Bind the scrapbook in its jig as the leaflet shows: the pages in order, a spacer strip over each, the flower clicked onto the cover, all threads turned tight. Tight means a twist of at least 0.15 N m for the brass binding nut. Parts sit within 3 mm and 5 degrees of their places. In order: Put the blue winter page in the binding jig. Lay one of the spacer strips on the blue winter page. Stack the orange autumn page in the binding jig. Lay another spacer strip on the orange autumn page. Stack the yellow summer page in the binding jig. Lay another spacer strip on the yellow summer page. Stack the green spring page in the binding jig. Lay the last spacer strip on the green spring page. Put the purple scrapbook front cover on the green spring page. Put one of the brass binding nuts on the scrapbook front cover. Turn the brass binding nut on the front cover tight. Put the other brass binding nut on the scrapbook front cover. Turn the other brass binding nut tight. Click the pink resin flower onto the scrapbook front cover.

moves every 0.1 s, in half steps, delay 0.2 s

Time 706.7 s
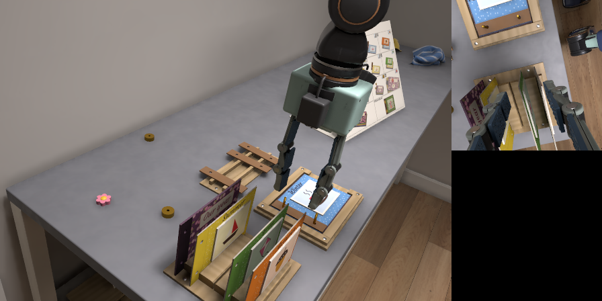C532 R537591370498600502582503443044e609469355

R468496422499500502500
R482498453
hold
R500500500
hold
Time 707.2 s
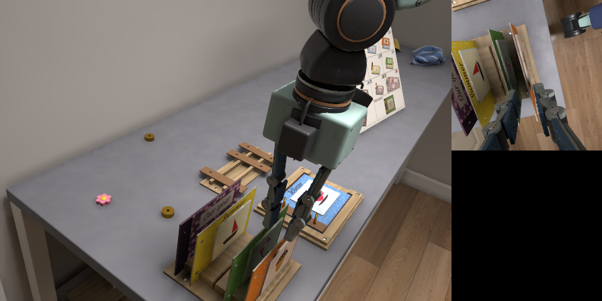C532 R529590352497600503582504442022e604471353

hold
R499524502
R499546502
R498552499
R500544500
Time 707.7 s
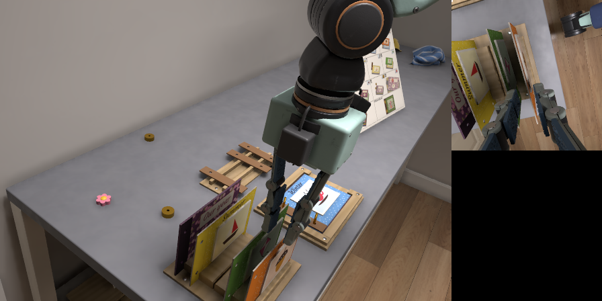C532 R529594352497600502582504442022e602471354

R500526500
R500508500
hold
R502498501500500500478
hold
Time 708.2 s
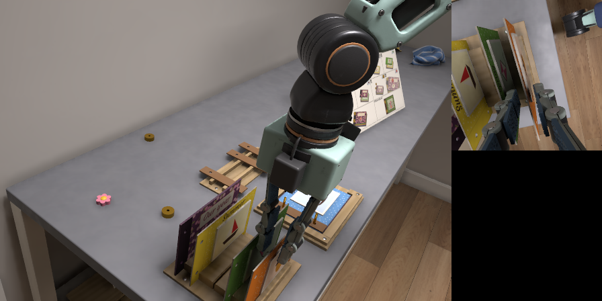C532 R529601352497600502582504442022e596473356

R500500500
hold
hold
hold
hold
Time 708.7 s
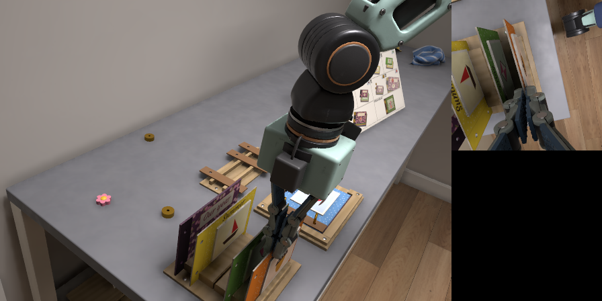C532 R529601352497600502582504442001e597473356

hold
R502464501
R506434508
R525438536
R544462566500500500500
R556482582
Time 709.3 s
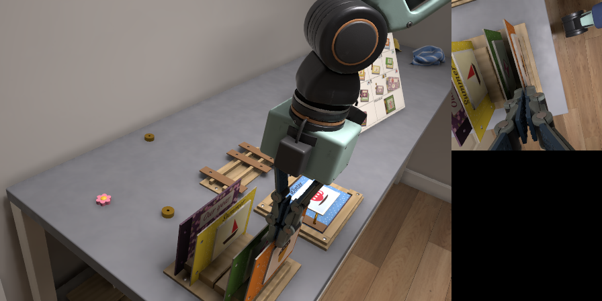C532 R529594352497600502582504442001e602471354

R559494585
R559500587
R558502589499500496500
R552502589495500488500
R538502587491500481500
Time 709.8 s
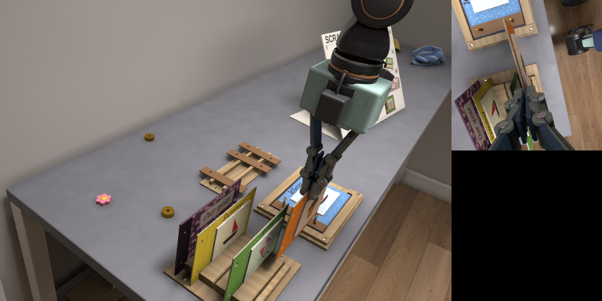C532 R546589376496600501582504442001e616468351

R520506576484500475500
R507508564481500470500
R500512558481500470500
R499514556481500470500
R501516554480500469500
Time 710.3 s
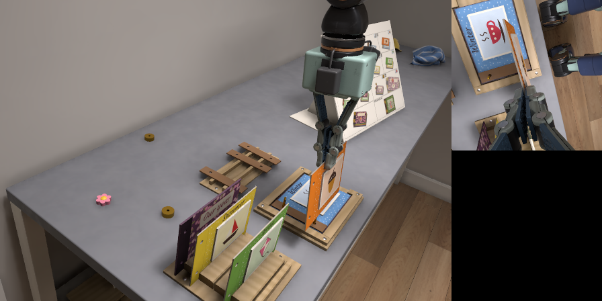C532 R553590395514598489580482443001e606472365

R503518555480500469500
R503522555479500471500
R504524553481500472500
R503530549481498470500
R500536544481498470500
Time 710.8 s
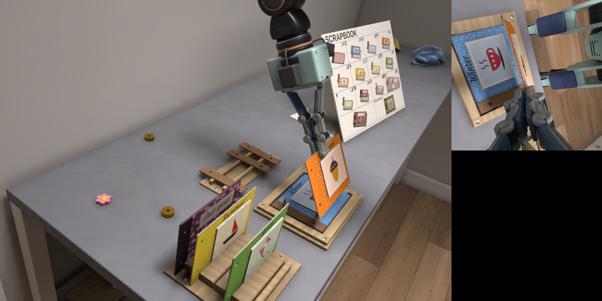C532 R554595412544584468569446451001e583494392

R495546532482500474500
R491552518485500479500
R492546506491498487500
R498532501
R500516500
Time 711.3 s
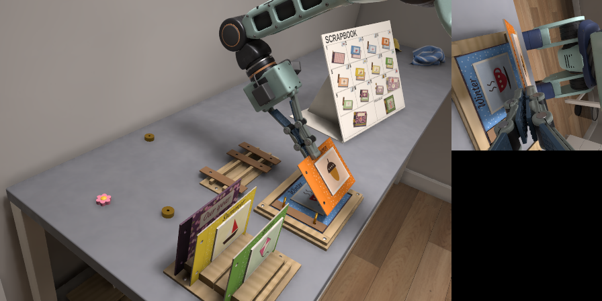C532 R553605421561566456554425462001e571517403

hold
hold
hold
R501496498500500500510
R501496498500500500512
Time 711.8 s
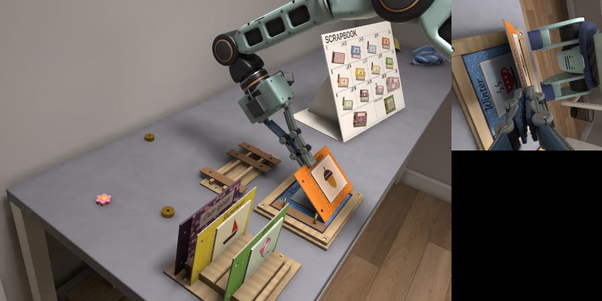C532 R553609421563564456553423463001e569521405

R500500500
R495510503500500500515
R490526507
R485540510500500500512
R487544509
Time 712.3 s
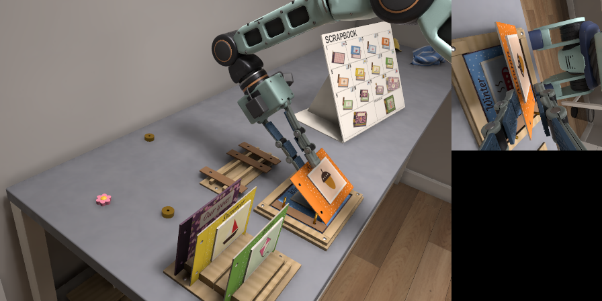C532 R552610422563564456553423463028e569522405

R492540506501500502507
R497524503507500512500
R502506501515500521506
R505496497520502526500
R503496497521502529509
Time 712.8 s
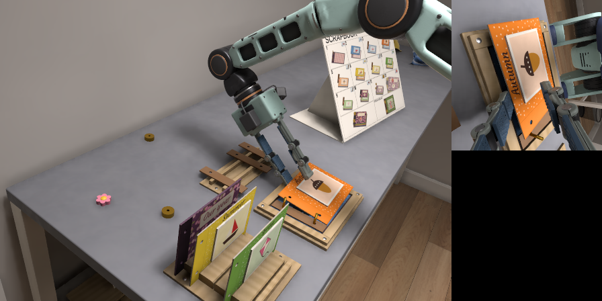C532 R550619423558571460558430459047e569523406

R503496497519500528500
R506494493518500526511
R510494493518500526500
R515496492519500528510
R518496488519500528500
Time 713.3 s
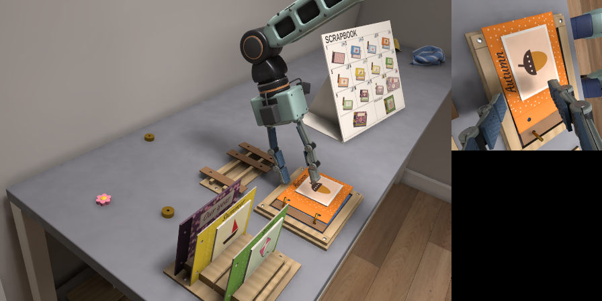C532 R552619422537589474573455448064e581501398

R518496486518500526509
R518496486518500526500
R523496486520500526509
R523494486520500526500
R520494487516500525500
